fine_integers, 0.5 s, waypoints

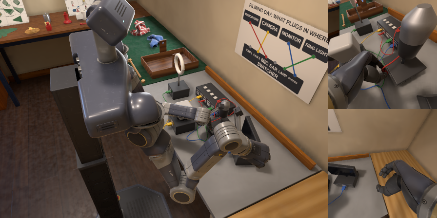R 443 -330 317, 24 35 -90, 82 -57 0, 29, tips 15 25 124, 23 69 126, 6 69 125, -10 40 66, -21 39 60. L 509 43 83, 42 -13 -90, -8 -99 10, 0, tips 15 -37 124, 16 -58 126, 6 -45 63, -10 -42 56, -22 -42 51. Base. Camera -36 -707 1011, 26 70 -67, 93 -36 -1
44289,-33035,31747,-25521,-13324,-5724,2912,1470,2456,12417,2326,6853,12564,603,6882,12535,-997,4046,6628,-2097,3911,5992,50882,4311,8256,29515,-904,6527,0,1518,-3655,12441,1592,-5759,12573,614,-4511,6267,-976,-4151,5649,-2179,-4151,5113,0,0,0

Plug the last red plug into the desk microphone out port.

44307,-33043,31740,-25530,-13329,-5715,2910,1472,2473,12393,2328,6849,12565,605,6877,12538,-1000,4045,6623,-2064,3914,6009,52199,7802,14228,29891,-1672,6852,0,1717,-5434,11824,1903,-3952,11869,610,-4524,6236,-1076,-4351,5549,-2149,-4168,5084,-3,-10,3
